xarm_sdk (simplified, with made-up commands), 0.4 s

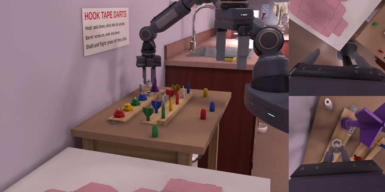R 481 -506 920, -1 0 -100, -100 1 1, 25. L 431 270 1140, 0 0 -100, 0 -100 0, 110. Camera 780 1034 1266, -17 -95 -26, -98 18 0
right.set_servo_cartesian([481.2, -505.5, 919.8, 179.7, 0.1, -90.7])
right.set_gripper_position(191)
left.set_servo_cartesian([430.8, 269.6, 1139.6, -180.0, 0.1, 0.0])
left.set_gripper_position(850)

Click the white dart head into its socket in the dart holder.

right.set_servo_cartesian([481.0, -504.7, 890.1, 180.0, 0.0, -90.7])
right.set_gripper_position(0)
left.set_servo_cartesian([430.7, 269.9, 1139.5, -180.0, 0.1, 0.0])
